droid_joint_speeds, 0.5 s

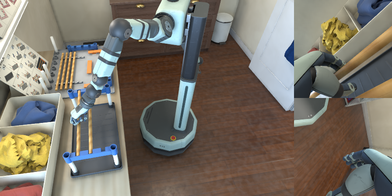R joints -9 3 3 29 36 63 6, -97 -347 558, -15 -52 -84, 96 12 -25, 81, tips 13 -10 103, 18 89 104, 3 90 105, -11 90 102. L joints 144 51 -46 88 -11 3 -22, 360 671 972, -3 4 -100, -76 -65 0, 26, tips 13 -21 105, 20 -59 106, 6 -59 105, -8 -34 54. Torso joints 823. Base. Camera -133 1213 1854, 18 -65 -74, -96 -26 0

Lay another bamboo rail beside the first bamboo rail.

[0.00, 0.00, 0.00, 0.00, 0.00, 0.00, 0.00, 0.00, 0.000, 0.000, 0.000, 0.000, 0.000, 0.000, 0.000, 0.000, 0.000, 0.000, 0.000, 0.000, 0.04, -0.03, -0.04, 0.02, -0.01, -0.02, 0.01, 0.68, 0.000, 0.000, 0.000, 0.000, 0.000, 0.000, 0.000, 0.000, 0.000, 0.000, 0.002, 0.002, 0.000, 0.000, 0.000, 0.000]
